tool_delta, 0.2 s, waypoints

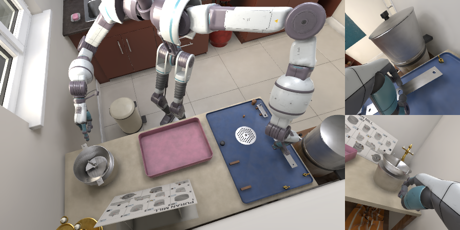R -603 1011 523, -1 97 -26, -5 -26 -97, 0, tips 45 96 117, 40 136 150, 8 50 80. L 505 1057 392, -6 100 -2, -95 -6 -31, 14, tips 24 -34 134, 26 -79 136, 9 -56 78. Base. Camera 1113, -8 86 50, 100 9 0

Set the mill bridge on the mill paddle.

R500500500t500500500i500499500m500500500 L500502482500500501486t501485493i503514493m500500500 B500500500
